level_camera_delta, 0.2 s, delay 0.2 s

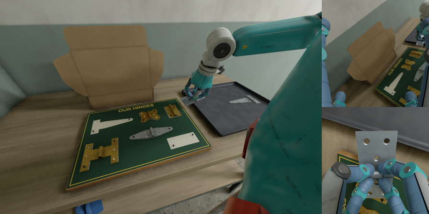R 139 270 421, -11 96 26, -27 22 -94, 11, tips 0 -11 121, 13 0 122, 0 13 122, -13 0 123. L -278 -100 60, 42 17 89, 87 -36 -34, 126, tips 0 73 123, 73 0 123, 0 -73 123, -73 0 123. Base. Head -47 38. Camera 359, 0 62 79, 100 0 0

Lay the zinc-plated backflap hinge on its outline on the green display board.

R451507413491514509489t500522484i468500474m500467474r533500473 L500500500
